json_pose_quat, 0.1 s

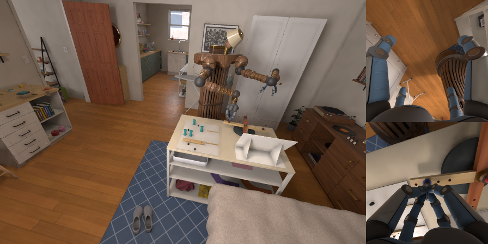R 515 -146 943, 1 0 -100, 100 -6 1, 5, tips 0 -12 179, 13 0 180, 0 13 180, -12 0 180. L 251 664 1079, 0 0 -100, 95 -31 0, 195, tips 0 110 179, 110 0 179, 0 -110 179, -110 0 179. Base. Camera 1699 -1247 1790, -78 34 -53, 37 93 6
{"right": {"position": [0.515, -0.146, 0.943], "rotation": [0.002, 0.727, 0.686, 0.004], "gripper": 0.005, "thumb": [0.000, -0.012, 0.179], "index": [0.013, 0.000, 0.180], "middle": [0.000, 0.013, 0.180], "ring": [-0.012, 0.000, 0.180]}, "left": {"position": [0.251, 0.664, 1.079], "rotation": [0.000, -0.809, -0.588, 0.000], "gripper": 0.195, "thumb": [0.000, 0.110, 0.179], "index": [0.110, 0.000, 0.179], "middle": [0.000, -0.110, 0.179], "ring": [-0.110, 0.000, 0.179]}, "base": [0.000, 0.000, 0.000]}

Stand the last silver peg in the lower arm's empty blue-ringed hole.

{"right": {"position": [0.515, -0.146, 0.945], "gripper": 0.008, "index": [0.015, 0.000, 0.179], "middle": [0.000, 0.014, 0.180], "ring": [-0.014, 0.000, 0.179]}}
